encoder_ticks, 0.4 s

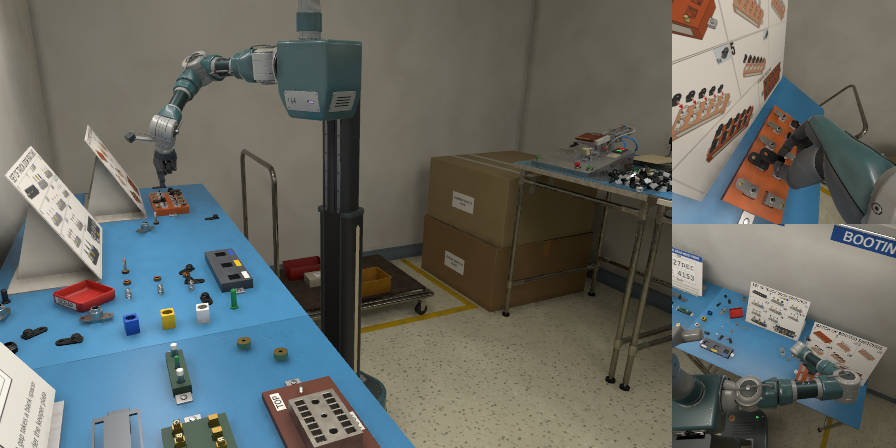R joints 86 89 -123 116 -126 90 -26, 285 -482 997, 1 1 -100, -45 -89 -1, 1, tips 15 36 124, 16 58 125, 7 45 63, -10 43 56, -22 42 50. Torso joints 881. Base. Camera 1176 1066 1389, -72 -62 -30, -65 76 1
3031,3066,651,3372,611,3076,1754,1,15,36,124,16,58,125,7,45,63,-10,43,56,-22,42,50,881,0,0,2048

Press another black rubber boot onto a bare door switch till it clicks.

3007,3125,656,3329,568,3011,1679,0,16,45,121,17,50,122,7,45,63,-10,43,56,-22,42,50,881,0,0,2048
